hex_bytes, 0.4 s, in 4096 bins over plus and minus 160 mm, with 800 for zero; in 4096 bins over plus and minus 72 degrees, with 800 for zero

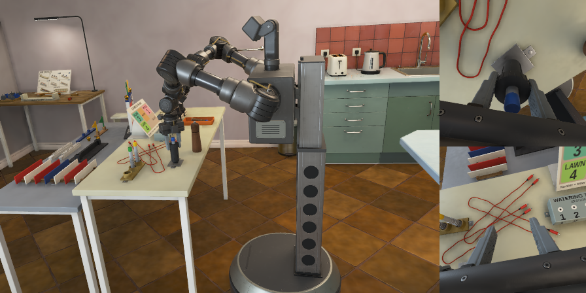R -304 459 1827, -68 73 6, 8 0 100, 54. L -258 591 1611, 0 100 0, 86 0 50, 47. Base. Camera 682, -2 35 94, 100 6 0

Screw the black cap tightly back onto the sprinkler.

80080080080080080082C7FB80A8047FF801D4AAAC800800800
